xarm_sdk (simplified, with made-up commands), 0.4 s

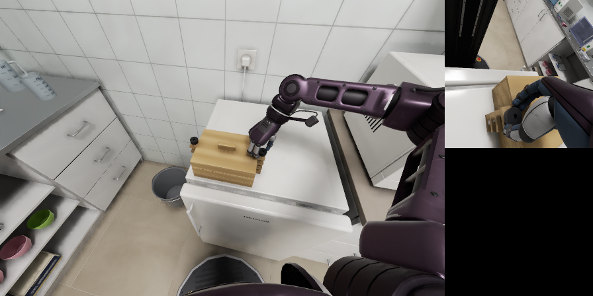R 424 -195 112, 5 -14 -99, -34 93 -15, 31, tips 13 17 105, 20 60 106, 5 61 105, -8 34 55, -18 33 50. Base. Camera 127 -16 513, 63 -11 -77, -17 -99 0
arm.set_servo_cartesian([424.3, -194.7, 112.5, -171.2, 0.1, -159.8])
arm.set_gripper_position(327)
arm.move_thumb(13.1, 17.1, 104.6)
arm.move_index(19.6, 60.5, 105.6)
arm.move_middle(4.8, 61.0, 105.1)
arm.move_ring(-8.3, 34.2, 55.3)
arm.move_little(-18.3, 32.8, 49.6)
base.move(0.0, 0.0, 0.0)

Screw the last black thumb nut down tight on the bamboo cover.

arm.set_servo_cartesian([424.7, -196.6, 111.2, -171.4, -0.1, -135.3])
arm.set_gripper_position(245)
arm.move_thumb(12.2, 17.5, 104.7)
arm.move_index(19.7, 54.9, 105.7)
arm.move_middle(5.8, 52.5, 105.1)
arm.move_ring(-8.3, 34.2, 55.4)
arm.move_little(-18.1, 32.7, 49.1)
base.move(0.2, 0.0, 0.0)
